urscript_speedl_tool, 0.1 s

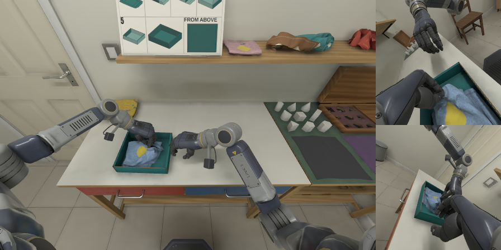R -32 518 331, -23 97 8, -92 -25 30, 27, tips 14 26 124, 21 68 125, 4 68 126, -12 69 122, -27 70 109. L -182 556 409, 3 100 0, -100 3 -4, 0, tips 13 -47 122, 23 -48 125, 4 -51 125, -13 -47 122, -28 -49 110. Base. Head 0 46. Camera 1446, 0 72 70, 100 0 0

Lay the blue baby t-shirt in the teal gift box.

speedl(in_tool([0.013, -0.026, -0.012, 0.09, 0.00, -0.09]), a=5) # right
rq_move(180) # right
set_thumb([0.008, -0.015, -0.001]) # right
set_index([0.000, 0.000, 0.000]) # right
set_middle([0.000, 0.009, 0.000]) # right
set_ring([0.000, 0.009, 0.000]) # right
set_little([0.001, 0.017, 0.000]) # right
speedl(in_tool([0.003, -0.083, -0.010, 0.00, 0.00, 0.00]), a=5) # left
rq_move(255) # left
set_thumb([0.000, 0.000, 0.000]) # left
set_index([0.000, 0.000, 0.000]) # left
set_middle([0.000, 0.000, 0.000]) # left
set_ring([0.000, 0.000, 0.000]) # left
set_little([0.000, 0.000, 0.000]) # left
set_base([0.000, 0.000, 0.00])
set_head([0.00, 0.00])
